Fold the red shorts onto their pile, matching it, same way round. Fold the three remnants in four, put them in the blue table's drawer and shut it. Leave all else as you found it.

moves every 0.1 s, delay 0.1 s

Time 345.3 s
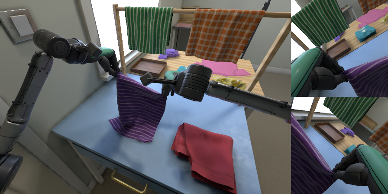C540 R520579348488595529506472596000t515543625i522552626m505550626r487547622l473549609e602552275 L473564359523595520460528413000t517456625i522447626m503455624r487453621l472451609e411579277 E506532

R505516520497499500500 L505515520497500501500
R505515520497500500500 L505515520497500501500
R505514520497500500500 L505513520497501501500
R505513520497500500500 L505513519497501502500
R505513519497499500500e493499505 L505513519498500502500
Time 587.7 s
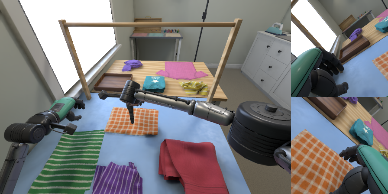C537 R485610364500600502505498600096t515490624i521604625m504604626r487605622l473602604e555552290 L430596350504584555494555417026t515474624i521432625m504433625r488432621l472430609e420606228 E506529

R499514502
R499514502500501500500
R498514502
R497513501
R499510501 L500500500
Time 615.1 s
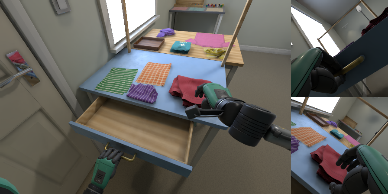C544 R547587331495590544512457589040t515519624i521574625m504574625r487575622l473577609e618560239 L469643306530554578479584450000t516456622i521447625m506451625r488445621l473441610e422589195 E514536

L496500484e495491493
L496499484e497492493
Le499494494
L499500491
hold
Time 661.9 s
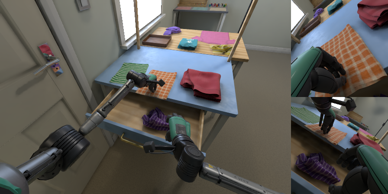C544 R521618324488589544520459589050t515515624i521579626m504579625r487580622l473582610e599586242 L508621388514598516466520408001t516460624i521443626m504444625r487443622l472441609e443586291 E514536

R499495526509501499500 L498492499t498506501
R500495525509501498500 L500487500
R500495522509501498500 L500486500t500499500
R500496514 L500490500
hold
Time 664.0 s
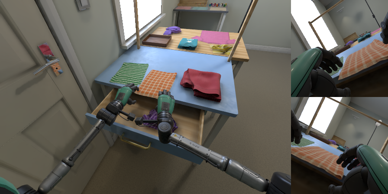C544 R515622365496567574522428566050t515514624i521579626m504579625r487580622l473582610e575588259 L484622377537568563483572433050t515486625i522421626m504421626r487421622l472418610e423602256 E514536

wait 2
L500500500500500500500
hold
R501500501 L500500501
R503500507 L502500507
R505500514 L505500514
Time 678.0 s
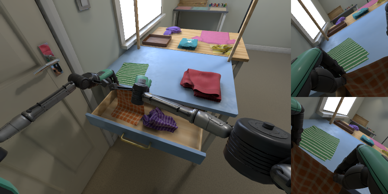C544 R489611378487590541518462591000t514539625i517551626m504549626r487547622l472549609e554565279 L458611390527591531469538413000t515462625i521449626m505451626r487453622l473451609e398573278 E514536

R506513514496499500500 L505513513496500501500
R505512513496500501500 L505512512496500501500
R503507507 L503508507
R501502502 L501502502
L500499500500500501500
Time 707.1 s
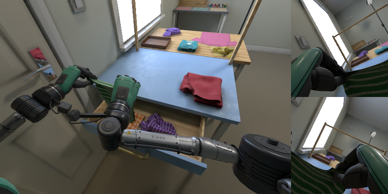C544 R480577342497564577522425563000t515541625i520551626m504549626r487547622l472549610e560573274 L446577355538564566484575436000t515460625i521447626m504451626r488453622l472451609e384572234 E514536

R496507487498500501500 L496507488498500501500
R495507487497500501500 L496507487498501501500
R495507487 L495507487498501501500
R496507488498500500500e497508494 L496507488498500501500
R496507488498499500500 L496507488498500500500
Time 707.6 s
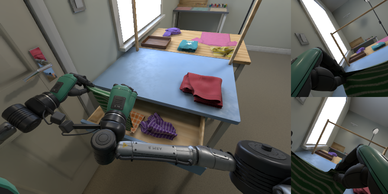C544 R477581335496567574522428566000t515541625i520551626m504549626r487547622l472549610e558576272 L443581348537567564483573433000t515460625i521447626m504451626r488453622l472451609e383568227 E514536

R496506488498499500500 L496507488498500500500
R498504492 L498505492
hold
hold
hold
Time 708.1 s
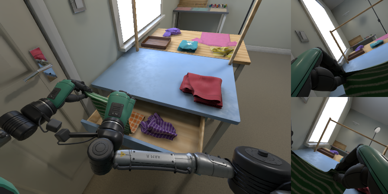C544 R476584331495568573521429568000t515541625i520551626m504549626r487547622l472549610e557579270 L442584344537569563483571432000t516460625i521447626m504451626r488453622l472451609e383566222 E514536

L500499500
hold
hold
hold
hold
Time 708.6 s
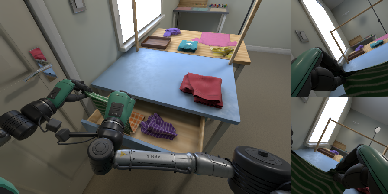C544 R476584331495568573521429568000t515541625i520551626m504549626r487547622l472549610e557579270 L442584344537569563483571432000t516460625i521447626m504451626r488453622l472451609e383566222 E514536

R500500500
hold
hold
hold
hold
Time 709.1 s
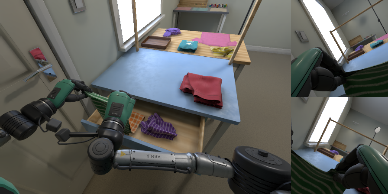C544 R476584331495568573521429568000t515541625i520551626m504549626r487547622l472549610e557579270 L442584344537569562483571432000t516460625i521447626m504451626r488453622l472451609e383566222 E514536

hold
hold
hold
R501503503 L501504503
R502507506499500500500 L503507506499500501500
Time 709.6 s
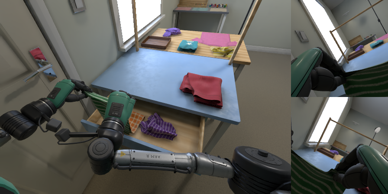C544 R476584331495568573521429568000t515541625i520551626m504549626r487547622l472549610e557579270 L442584344537569562483571432000t516460625i521447626m504451626r488453622l472451609e383566222 E514536

R503509508 L503508508
R504509508499500500500 L503509507
R504509507 L503509507499501500500
R503508506499500501500 L502508507
R502507507498500501500 L502507508498500501500
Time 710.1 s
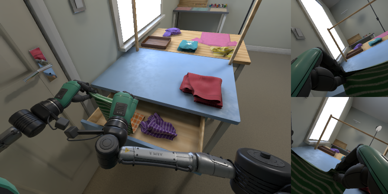C544 R477589335495569572521431569000t515541625i520551626m504549626r487547622l472549610e559580270 L444589348537570561481570431000t515460625i521447626m504451626r488453622l472451609e383569227 E514536

R503506509498500500500 L503506508
R504505509498499500500 L504505509498500501500
R504505509497499500500 L504505509498500501500
R504506509497499500500 L503505509497500501500
R504505509498499501500e503497502 L503505509497500501500
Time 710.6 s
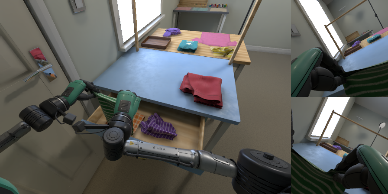C544 R479592340494573568521434572000t515541625i520552626m504549626r487547622l472549610e560580269 L446592353536573558480567428000t516460625i521447626m504451626r488453622l472451609e383571233 E514536

R504505511497500501500e503496503 L504505510497501501500
R505505512496500500500 L505504512497501502500
R505504513496499500500 L505505513496500502500
R505504513496499501500 L505504513496500502500
R505505512496499501500 L505505512496501502500
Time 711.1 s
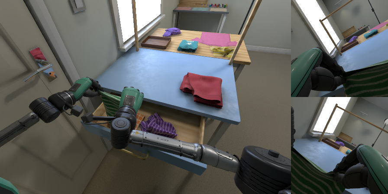C544 R481595345493577564521438576000t515541625i520552626m504549626r487547622l472549610e561579270 L448595358534577553478562425000t516460625i521447626m504451626r488453622l472451609e382569242 E514536

R505505512496499500500 L505505512496501501500
R505505512496499500500 L505505512496500501500
R504507511496499501500 L504506511497500502500
R504508510496499501500 L504507511497501502500
R505507511496499501500 L504508511496501501500e500491518
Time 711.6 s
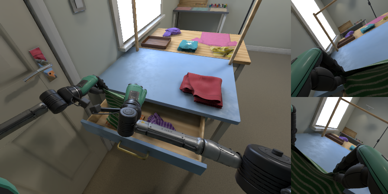C544 R484599352491582557520445581000t515541625i520552626m504550626r487547622l472549610e562578271 L450599365532582547475555420000t516460625i521447626m504451626r488453622l472451609e382566252 E514536

R505507511496499500500 L504507511496500501500e502492518
R504508511496500500500 L504507511497500502500
R504507511496500501500 L504507511497501502500
R504508511496499501500 L504508510496501501500
R504509512496499500500e500496504 L504509511496500501500
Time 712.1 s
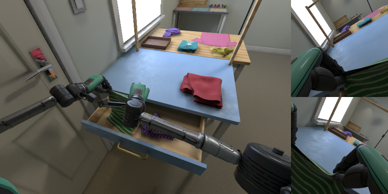C544 R486604358489586550520452586000t515541625i520552626m504550626r487547622l472549610e562577271 L453604371530586540472548417000t516460625i521447626m504451626r488453622l472451609e384563262 E514536

R505511512496499500500e499495504 L505511512496500502500
R505512512496499501500e498497503 L505512513496501502500
R505512513495499501500 L505512513496501502500
R505513512495499500500 L505514512495500502500
R505513513496499500500e497492505 L505512513495500502500
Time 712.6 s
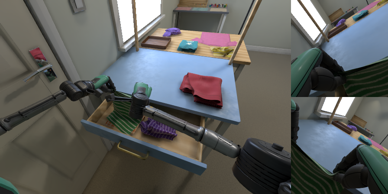C544 R489611365488590542518460590000t515541625i520552626m504550626r487547622l472549610e561575273 L455611378528590533470540414000t516459625i521447626m504451626r488453622l472451609e388565270 E514536

R505513513495499501500e498487508 L504512513496501502500
R505511512495499501500e498487508 L504512512496501502500
R503507507e499492505 L503508507
hold
hold
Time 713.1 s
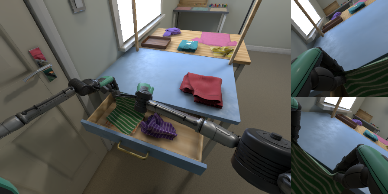C544 R491617370486592536518466593000t515541625i520552626m504550626r487547622l472549610e559570276 L457617383525593526468534412000t516459625i521447626m504451626r488453622l472451609e395569276 E514536

hold
hold
hold
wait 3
R499503496501501500500 L500503499501500500500
R497506492502501500500e501501499 L499508498502500500500
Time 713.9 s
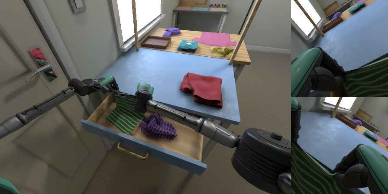C544 R491616370486592536517466592000t515541625i520552626m504550626r487547622l472549610e559570276 L457616383525593526468534412000t516459625i521447626m504451626r488453622l472451609e395569276 E514536

R496507491502501500500 L499510498502500500500
R497506492502501500500 L499509498502500500500
R496507491502501500500 L499509498503500500500
R496506491502502499500 L499510498503500500500
R496508490 L498510496
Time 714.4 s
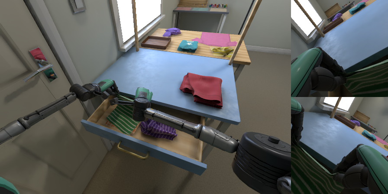C544 R489620366487591540519463591000t515541625i520552626m504550626r487547622l472549610e559573275 L457621382525592530468538413000t516459625i521447626m504451626r488453622l472451609e395571274 E514536

R495510490501501500500 L497510494501501500500
R496509490501501500500 L497510493
R495509490 L496510493
R495509490500501500500 L496510492501500501500
R495510490501502500500 L496510493
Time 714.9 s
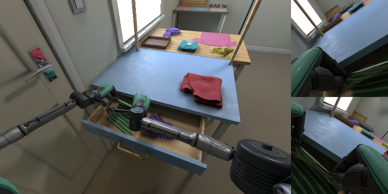C544 R486625360489590542521461590000t515541625i520552626m504550626r487547622l472549610e558576273 L455627379526591532467539414000t516459625i521447626m504451626r488453622l472451609e394573272 E514536

R495510490 L497510493501501500500
R496509490e497503498 L497510493
R496509491499501500500e497502499 L497509493500501501500
R497509492498501500500 L497508492499501502500
R497510493497501500500 L497508492499501502500
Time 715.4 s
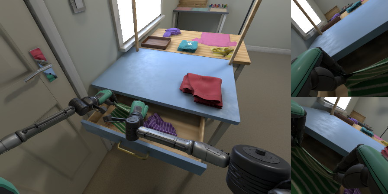C544 R484630355490590543523460589000t515541625i520552626m504550626r487547622l472549610e556579271 L454633375525591533465540415000t516459625i521447626m504451626r488453622l472451609e393574269 E514536

R497509493497501501500 L497507493499501502500
R497509493497501501500 L497507493499501502500
R497509493498501500500 L497507493499501502500
R497509493498501500500 L497507493499501502500
R497509493497501500500 L498508493498500502500
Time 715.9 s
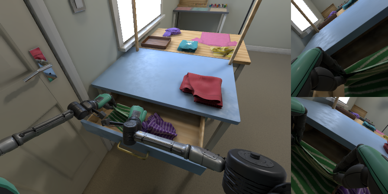C544 R482636351490592538525465590000t515541625i520552626m504550626r487547622l472549610e554581269 L452637371522593531462537415000t516459625i521447626m504451626r488453622l472451609e392573267 E514536

R497508494496500501500 L498507494497500502500
R498507495495500501500 L498505495497500503500
R499507495495500501500 L498505496497500503500
R498507495495500501500 L499505496497501502500
R499504497 L499502498
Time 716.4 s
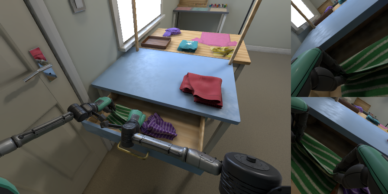C544 R481640348489594531526472592000t515541625i520552626m504550626r487547622l472549610e552582268 L451641368518595526461531414000t516459625i521447626m504451626r488453622l472451609e391573267 E514536

R500501499 L499500499
hold
hold
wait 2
R499500499498500501500 L499500500498500501500
R497501498495500501500 L498501499495500503500
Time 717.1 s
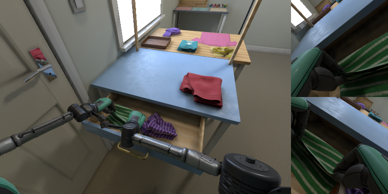C544 R480642347488595529526475593000t515541625i520552626m504550626r487547622l472549610e552582268 L450641367518595525460530414000t516459625i521447626m504451626r488453622l472451609e391572267 E514536

R496502497494499501500 L498500499494500503500
R497502497495499501500 L498500499494500503500
R498502497495499501500e500496503 L498500499495500503500
R497501497495499501500 L498500499495500502500
R498500498496499501500
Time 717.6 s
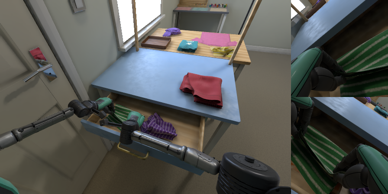C544 R479643345486597520525484595000t515542625i520552626m504550626r487547622l472549610e551582268 L449642366513598515458519411000t516459625i521447626m504451626r488453622l472451609e391570270 E514536

hold
R501500500
R501500500
Ri500486495 Lr500499500
Rt502513494i500492497m500498497r500505500l499504500 L500500499499500501500t501485494i499509497m500501498r499495500l499495501
Rt501498498i500505499m500509499r500510500l499510500 Lt500501498i500497499m500490500r500490500l499488501
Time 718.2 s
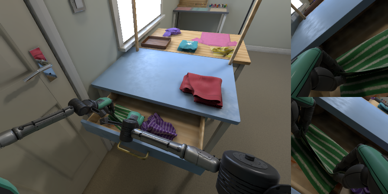C544 R478643345485597517525488596000t515542625i521552626m504550626r487547622l472549610e551581269 L449642366512598513458516411000t516459625i521447626m504451626r488453622l472451609e391570271 E514536

R500499499499500500500t499487500i499508499m500515500r499521502l499517501 L500499499t499512499i500489499m500482501r499479502l500480501
Rt500485500i499516500m501516500r500514500l501515500 L500498499499500500500t499515500i500486500m500483500r500484501l501486500
R500498500499500500500t500486501i500513500r500510499 Lt500514500i500487499r500490499l501492499
Rt500494500i500507500m500504499l501505499 Lt500506500i500495499m500497499l501497499
R499499499499500501500 L499499499499500501500i500499499
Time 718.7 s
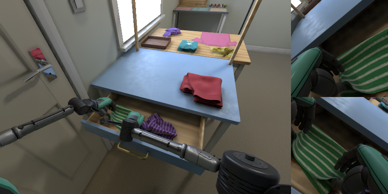C544 R478643345485598515525489596022t515528624i521565626m504566625r487565622l472567610e551581269 L449642365511599511458514410023t515472624i521434626m504434625r487434623l472433610e391569271 E514536

R499499499t500501500 Li500501500
R500496499499500500500 L500496499
R500493499499499500500 L500494498499501500500
R500492498 L499493498
R499492498499500500500 L500493498499500500500
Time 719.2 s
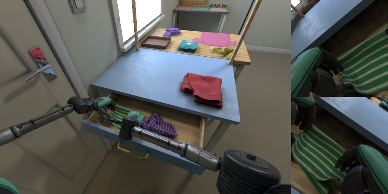C544 R478641344484598514524491597024t515527624i521567625m504567625r487567621l472569609e551581269 L448640365510599509457513410025t515473624i521434625m504433625r487433621l472431609e391568271 E514536

R499492499 L500492498
R500490499 L500491499
R504484499502500500500 L501485498
R507477500504500499500 L504477498502499498500
R508474501505500499500e515489508 L504474497503499497500
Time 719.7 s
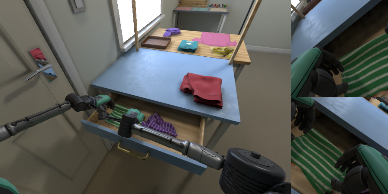C544 R478636344484598514524490597024t515527624i521567625m504567625r487567621l472569609e554580270 L448635364510599508457512410025t515473624i521434625m504433625r487433621l472431609e389565270 E514536

R508474500505500499500e515487509 L504474497503499497500
R508474501504500499500 L504474497503499497500
R508476500504500499500 L504476497503499497500
R505485500 L503485499
hold
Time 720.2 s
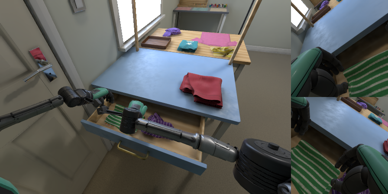C544 R483622344486596522524481595024t515528624i521567625m504567625r487567621l472569609e561575273 L451621363515598515460520410025t515473624i521434625m504433625r487433621l472431609e384558268 E514536

hold
L500500500
R502499499t500496500i500503500m500503500r500504500l500503500 L502499499t500503500i500496500m500497500r500496500l500496500
R514496493501500500500t500491500i500509500m500509500r500509500l500509500 L512498495501500500500t500508500i500491500m500492500r500491500l500491500
R528493486502500499500t500486500i500514500m500514500r500512500l500514500 L522498490502499499500m500492500
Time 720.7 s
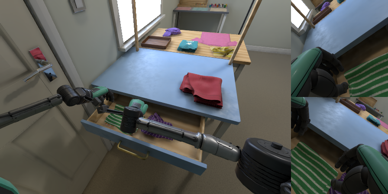C544 R483620344486596523524481595025t515527624i521567625m504567625r487567621l472570609e562575273 L451620363516598515461520410026t515474624i521433625m504433625r487433621l472430609e384558268 E514536

R535492484503500499500t500485500i500515500m500515500r500513500l501514500e538499491 L527498488502499499500
R535492484503500500500r500510500e538497490 L528497488503500499500e505511501
R535492484502500500500l500504500 L527498488503500499500
R534493483502500499500 L527498488502499499500
R534492484502500499500 L527498489502499499500
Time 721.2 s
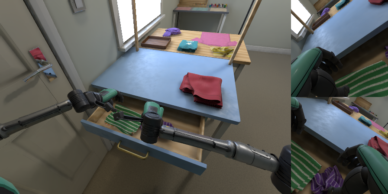C544 R501616337486595528524476594059t515510624i521584625m504584625r487584622l473586609e581575267 L465619357517597519462525411041t515481624i521425625m504425625r487425621l472422609e387564268 E514536

R534492484502500499500e533493483 L527497489503500499500
R534492484502500499500e533491481 L528498488503500499500
R534492484503500500500e533491478 L528499488502499499500
R536491487504501504500e534491473 L529500487
R538490490504503507500e534490468 L531502487501500499500
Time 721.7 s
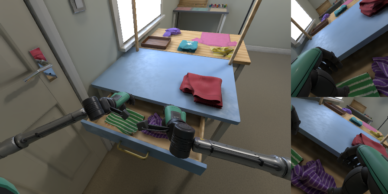C544 R517612329488594532523471593060t515509624i521584625m504584625r487584622l472587610e599572257 L479618352519595523463529412041t515481624i521425625m504425625r487425621l472422609e393575268 E514536

R539489491504504509500e532488464 L532502487
R538489490505504509500e530486462 L531503487501499500500
R538490490506504509500e528484461 L531503487501499500500
R538490491505504509500 L532503487
R538489491505504509500 L532503487501500499500
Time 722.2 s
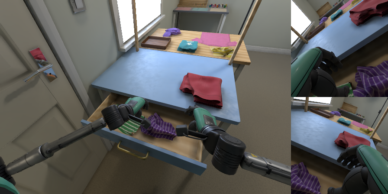C544 R540606323476587543534467588060t515509624i521584625m504584625r487584622l472587610e617565237 L497619344519595526465531412041t515481624i521425625m504425625r487425621l472422609e404586268 E514536

R538489491506503509500 L532503487
R538490491505503509500 L531503487501499500500
R538490491505504509500 L531503487502499500500
R539490491505504509500 L532503487e525512500
R536489492506503510500 L531504487501500499500e525510500
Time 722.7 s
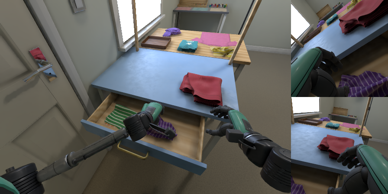C544 R560600318465578553546465582060t515509624i521584625m504584625r487584622l472587610e626552215 L514621337520594528466533412041t515481624i521425625m504425625r487425621l472422609e419596268 E514536

R526487498506503511500 L525511490e520509497
R516486504506503511500 L518519492
R511484508506503511500 L515522494
R509485508506502511500 L514521494
R506491505504501507500 L509513496
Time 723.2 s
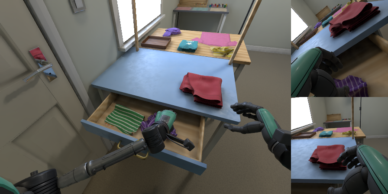C544 R573592318454563563557467575060t515509624i521584625m504584625r487584622l472587610e627543205 L527628332520594529466534412041t515481624i521425625m504425625r487425621l472422609e429600266 E514536

hold
R500499500 L500500500
hold
hold
hold
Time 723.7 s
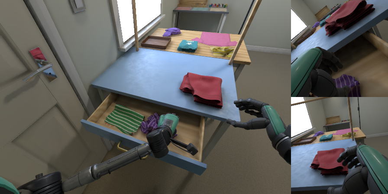C544 R574589320451558565560468574060t515509624i521584625m504584625r487584622l472587610e627542204 L530631331520594529466534412041t515481624i521425625m504425625r487425621l472422609e431601265 E514536

L500506500
L500512500
L500514500
L500514500
L500514499
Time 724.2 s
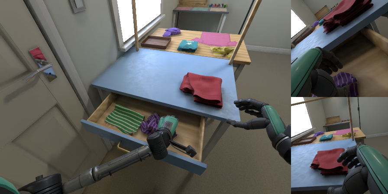C544 R574589320451558565560468573060t515509624i521584625m504584625r487584622l472587610e627542204 L530636331521594529466534413041t515481624i521425625m504425625r487425621l472422609e431602264 E514536

L500513499
L500507500
hold
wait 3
Lt500495500i500504500m500505500r500505500l500505500
hold
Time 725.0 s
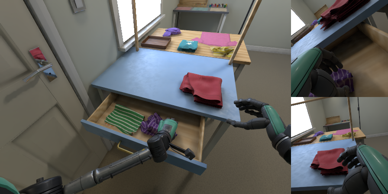C544 R574589320451558565560468573060t515509624i521584625m504584625r487584622l472587610e627543204 L530640331521594529466534412041t515481624i521425625m504425625r487425621l472422609e432602263 E514536

Li500504500m500505500
Lt500496500i500504500m500505500r500505500l500505500
Li500504500m500505500r500505500l500505500
Lt500497500i500504500m500505500l500505500
Lt500497500i500504500m500505500r500505500l500505500
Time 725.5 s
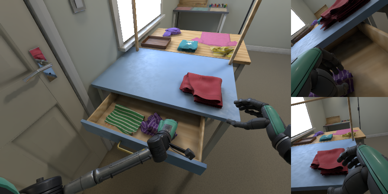C544 R574589320451558565560468573060t515509624i521584625m504584625r487584622l472587610e627543204 L530640331521594529466534413027t515475624i521432625m504433625r487433621l472431609e432602263 E514536

Lt500497500i500504500m500505500r500505500l500505500
Lt500496500i500504500m500505500l500505500
Lt500496500i500504500m500505500r500505500l500506500
Lt500496500i500504500m500505500r500505500l500506500
Lt500496500i500504500m500505500r500505500l501506500
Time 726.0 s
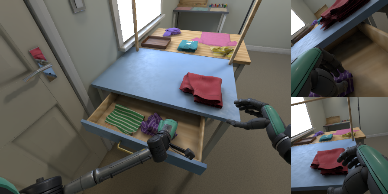C544 R574589320451558565560468573060t515509624i521584625m504584625r487584622l472587610e627543204 L530640331521594529466534412016t515470624i521438625m504441625r487440621l472438609e432602263 E514536

Lt500496500i500504500m500505500r500505500l501506500
Lt500496500i500504500m500505500r500505500l500506500
Lt500496500i500505500m500505500r500505500l500506500
Lt500496500i500505500m500505500r500505500l500506500
Lt500496500i500505500m500506500r500505500
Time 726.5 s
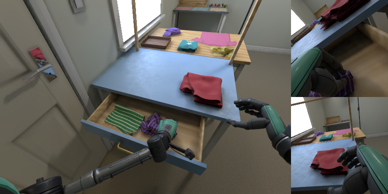C544 R574589320451558565560468573060t515509624i521584625m504584625r487584622l472587610e627543204 L530640331521594529466534412003t515464624i521444625m504448626r487447622l472448610e432602263 E514536

Lt500496500i500505500r501505500
Lt500496500i500505500
Lt500495500i500505499
Lt500494500i500505499r500501500
Lt500492499
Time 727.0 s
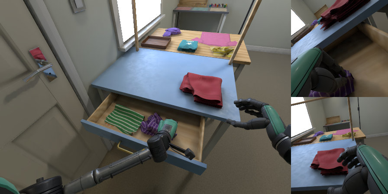C544 R574589320451558565560468573060t515509624i521584625m504584625r487584622l472587610e627543204 L530640331521594529466534412000t515462625i521449626m504452626r488453622l472451609e432602263 E514536

Lt500492497i499505498m500503498
Lt501484494i499509497m501505497
Lt502477490i498513495m501507496
Lt502475490
hold
L500500500i500513495
